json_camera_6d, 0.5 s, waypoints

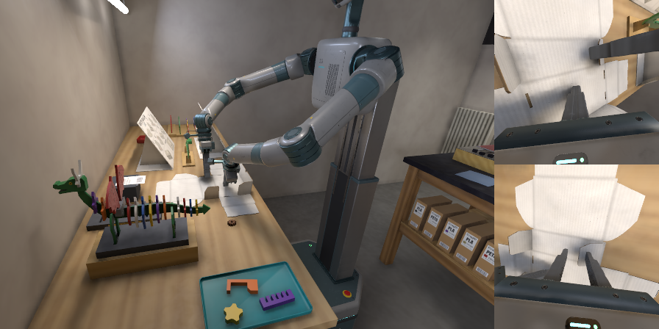R -198 47 1245, 4 98 17, -26 -16 95, 45. L -104 92 1222, -19 52 83, -20 -85 49, 0. Base. Camera 1478, 4 -91 -40
{"right": {"position": [-0.198, 0.047, 1.245], "rotation": [-0.964, 0.083, -0.252, -0.262, -0.158, 0.952], "gripper": 0.045}, "left": {"position": [-0.104, 0.092, 1.222], "rotation": [-0.962, 0.075, -0.264, -0.201, -0.848, 0.490], "gripper": 0.000}, "base": [0.000, 0.000, 0.000]}

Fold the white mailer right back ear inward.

{"right": {"position": [-0.222, 0.014, 1.284], "rotation": [-0.958, 0.223, -0.183, -0.259, -0.387, 0.885], "gripper": 0.026}, "left": {"position": [-0.104, 0.101, 1.225], "rotation": [-0.962, 0.077, -0.262, -0.204, -0.841, 0.500], "gripper": 0.000}, "base": [0.000, 0.000, 0.000]}
